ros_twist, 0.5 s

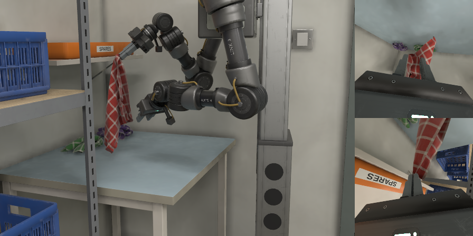R 475 -75 1188, 72 31 -62, -66 59 -46, 2. L 369 7 954, 58 -58 -57, 68 73 -4, 32. Base. Camera -79 1489 1236, 21 -96 -18, -98 -21 -1

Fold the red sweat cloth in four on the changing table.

right_twist: {linear: {x: 0.000, y: 0.000, z: 0.000}, angular: {x: 0.00, y: 0.00, z: 0.00}}
right_gripper: {position: 0.003}
left_twist: {linear: {x: 0.075, y: -0.017, z: 0.000}, angular: {x: 0.00, y: -0.22, z: -0.50}}
left_gripper: {position: 0.032}
cmd_vel: {linear: {x: 0.000, y: 0.000}, angular: {z: 0.000}}
